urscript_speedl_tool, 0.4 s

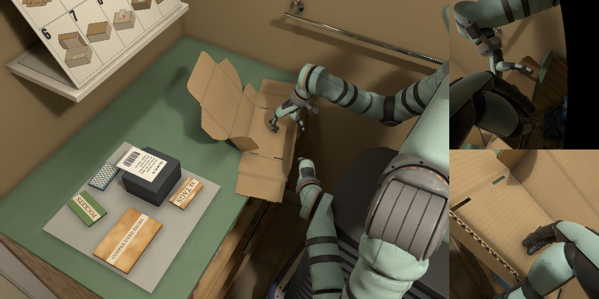R 226 848 783, 31 95 -8, -92 32 21, 69, tips 13 -4 104, 17 81 105, 3 76 105. L 248 854 618, -2 86 51, 3 51 -86, 5, tips 13 -30 104, 18 -48 105, 4 -48 105. Base. Camera 1695, 2 77 63, 100 -3 0

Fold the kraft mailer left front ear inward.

speedl(in_tool([0.001, 0.001, 0.000, 0.00, 0.00, 0.00]), a=5) # right
rq_move(29) # right
set_thumb([0.000, 0.000, 0.000]) # right
set_index([0.001, 0.015, 0.002]) # right
set_middle([0.000, 0.018, 0.000]) # right
speedl(in_tool([-0.137, -0.031, 0.020, 0.26, 0.18, 0.27]), a=5) # left
rq_move(238) # left
set_thumb([0.000, 0.000, 0.000]) # left
set_index([0.000, 0.000, 0.000]) # left
set_middle([0.000, 0.000, 0.000]) # left
set_base([0.000, 0.000, 0.000])
